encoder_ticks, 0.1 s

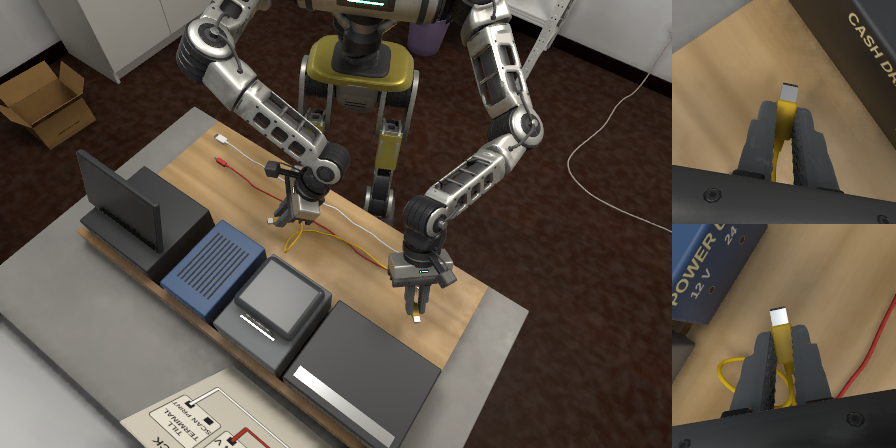R joints 96 10 -119 85 -97 89 -31, 476 -119 74, 14 -49 -86, -96 -28 1, 14. L joints 64 26 -67 72 40 -76 58, 633 186 74, 48 12 -87, 25 -97 0, 14. Torso joints 407. Base. Camera 932 30 889, -49 -3 -87, -14 99 5
3141,2160,695,3012,942,3058,1691,14,2780,2339,1291,2864,2500,1180,2705,14,407,0,0,2048

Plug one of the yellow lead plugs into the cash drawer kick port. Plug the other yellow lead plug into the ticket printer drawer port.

3133,2086,703,2943,902,3013,1553,0,2783,2384,1281,2891,2582,1258,2525,0,407,0,0,2048
